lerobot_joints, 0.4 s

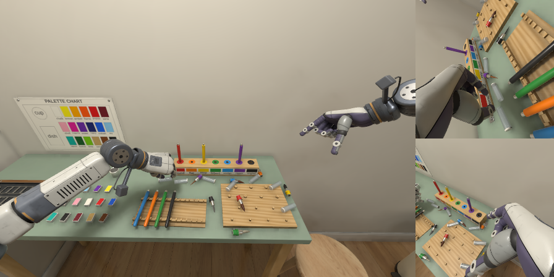R joints 90 65 -75 76 122 -73 7, 587 -330 261, -26 56 -79, 95 31 -9, 72, tips 15 -12 123, 15 106 124, 6 44 74, -10 40 66, -21 39 60. L joints 57 47 -56 97 80 -55 -54, 614 159 79, 46 1 -89, -9 100 -4, 10, tips 15 -29 124, 15 -65 125, 6 -43 74, -10 -41 66, -21 -39 60. Torso joints 627. Base. Camera 139 1 559, 84 1 -55, 1 -100 0
{"right_j1.pos": 90.4, "right_j2.pos": 64.6, "right_j3.pos": -75.1, "right_j4.pos": 76.2, "right_j5.pos": 121.6, "right_j6.pos": -73.0, "right_j7.pos": 7.0, "right_grip.pos": 75, "right_thumb_x.pos": 15.1, "right_thumb_y.pos": -12.3, "right_thumb_z.pos": 123.0, "right_index_x.pos": 15.4, "right_index_y.pos": 105.5, "right_index_z.pos": 123.8, "right_middle_x.pos": 6.1, "right_middle_y.pos": 43.8, "right_middle_z.pos": 74.1, "right_ring_x.pos": -9.7, "right_ring_y.pos": 39.9, "right_ring_z.pos": 66.3, "right_little_x.pos": -21.4, "right_little_y.pos": 39.1, "right_little_z.pos": 59.9, "left_j1.pos": 56.7, "left_j2.pos": 46.7, "left_j3.pos": -55.9, "left_j4.pos": 97.5, "left_j5.pos": 80.0, "left_j6.pos": -55.3, "left_j7.pos": -54.4, "left_grip.pos": 11, "left_thumb_x.pos": 15.3, "left_thumb_y.pos": -28.8, "left_thumb_z.pos": 124.1, "left_index_x.pos": 15.2, "left_index_y.pos": -65.0, "left_index_z.pos": 125.3, "left_middle_x.pos": 6.4, "left_middle_y.pos": -43.0, "left_middle_z.pos": 73.9, "left_ring_x.pos": -9.8, "left_ring_y.pos": -40.7, "left_ring_z.pos": 66.3, "left_little_x.pos": -21.1, "left_little_y.pos": -38.9, "left_little_z.pos": 59.8, "t1.pos": 626.9, "forward.pos": 0.0, "left.pos": 0.0, "turn_left.pos": 0.0}

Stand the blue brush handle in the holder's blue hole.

{"right_j1.pos": 90.4, "right_j2.pos": 64.6, "right_j3.pos": -75.1, "right_j4.pos": 76.2, "right_j5.pos": 121.6, "right_j6.pos": -73.0, "right_j7.pos": 7.0, "right_grip.pos": 75, "right_thumb_x.pos": 14.9, "right_thumb_y.pos": -12.0, "right_thumb_z.pos": 123.1, "right_index_x.pos": 15.4, "right_index_y.pos": 105.7, "right_index_z.pos": 124.1, "right_middle_x.pos": 6.0, "right_middle_y.pos": 43.4, "right_middle_z.pos": 74.7, "right_ring_x.pos": -9.8, "right_ring_y.pos": 39.9, "right_ring_z.pos": 66.1, "right_little_x.pos": -21.3, "right_little_y.pos": 39.1, "right_little_z.pos": 59.9, "left_j1.pos": 58.3, "left_j2.pos": 49.2, "left_j3.pos": -53.6, "left_j4.pos": 91.5, "left_j5.pos": 98.8, "left_j6.pos": -70.8, "left_j7.pos": -59.4, "left_grip.pos": 11, "left_thumb_x.pos": 15.0, "left_thumb_y.pos": -28.0, "left_thumb_z.pos": 124.1, "left_index_x.pos": 15.0, "left_index_y.pos": -64.7, "left_index_z.pos": 125.7, "left_middle_x.pos": 6.3, "left_middle_y.pos": -43.2, "left_middle_z.pos": 74.0, "left_ring_x.pos": -9.9, "left_ring_y.pos": -40.8, "left_ring_z.pos": 65.9, "left_little_x.pos": -20.8, "left_little_y.pos": -38.8, "left_little_z.pos": 59.8, "t1.pos": 626.9, "forward.pos": -0.1, "left.pos": 0.0, "turn_left.pos": 0.0}
